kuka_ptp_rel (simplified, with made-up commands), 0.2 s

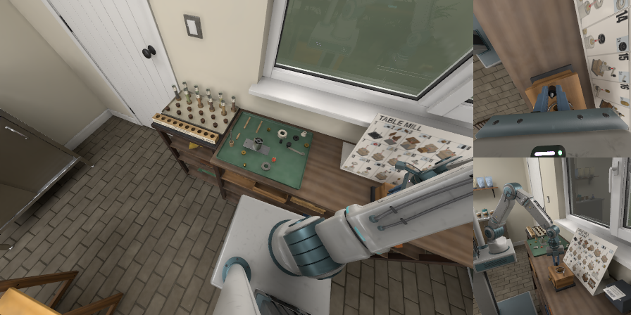R joints 47 38 1 105 -2 37 -118, 405 -370 104, -1 -1 -100, 95 -31 0, 15. Torso joints 540. Base. Camera -14 173 754, 47 18 -87, 35 -94 0

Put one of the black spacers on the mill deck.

PTP_REL {A1 0.01, A2 0.48, A3 0.01, A4 -0.12, A5 -0.04, A6 -0.32, A7 0.04}
GRIP(0.5)
